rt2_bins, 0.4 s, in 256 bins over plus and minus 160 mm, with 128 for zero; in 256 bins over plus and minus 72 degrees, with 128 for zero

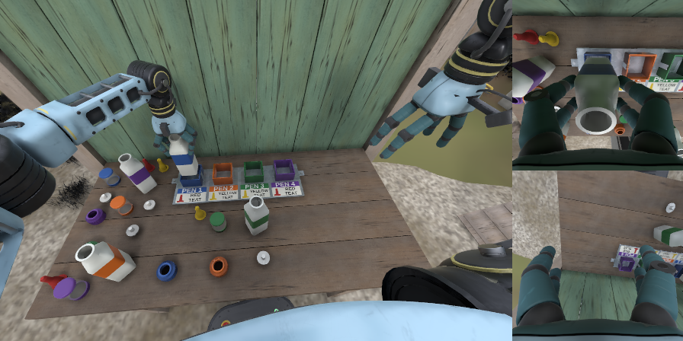R 334 -392 339, 0 0 -100, 0 100 0, 112, tips 19 -66 131, 19 66 131, -19 66 131, -19 -66 131. L 600 111 177, 0 0 -100, -16 -99 0, 49, tips 19 32 130, 19 -34 131, -19 -34 131, -19 32 131. Base. Camera 127 -19 614, 60 -14 -79, -24 -97 0

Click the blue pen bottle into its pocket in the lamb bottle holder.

0 128 128 128 128 128 128 0 128 128 128 128 128 128 128 128 128 128 128 128 128 128 112 128 128 128 176 128 128 128 128 128 128 128 128 128 128 128 128 128 128 128
